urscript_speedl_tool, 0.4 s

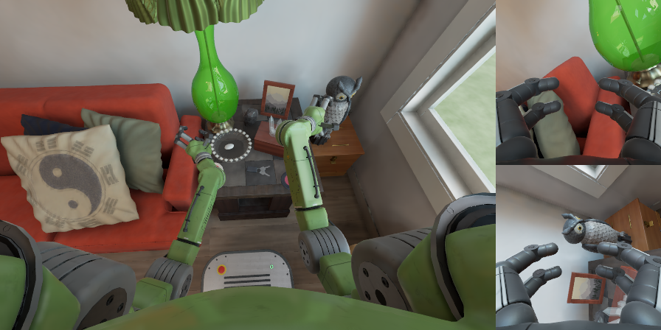R 285 516 530, 63 33 70, 6 88 -47, 50, tips 18 -33 132, 18 32 131, -18 32 131, -18 -32 131. L -232 603 511, -45 10 89, 70 65 28, 50, tips 18 34 133, 18 -32 131, -18 -32 131, -18 32 131. Camera 1363, 0 86 51, 100 0 0

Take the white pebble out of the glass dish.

speedl(in_tool([-0.107, -0.051, 0.020, 0.84, -0.47, -0.59]), a=5) # right
rq_move(157) # right
set_thumb([0.000, -0.002, 0.001]) # right
set_index([0.000, 0.000, 0.001]) # right
set_middle([0.000, 0.000, 0.001]) # right
set_ring([0.000, 0.000, 0.001]) # right
speedl(in_tool([-0.003, 0.088, 0.025, -0.72, 0.46, -0.44]), a=5) # left
rq_move(159) # left
set_thumb([0.000, 0.000, 0.002]) # left
set_index([0.000, 0.001, 0.002]) # left
set_middle([0.000, 0.001, 0.002]) # left
set_ring([0.000, 0.000, 0.002]) # left
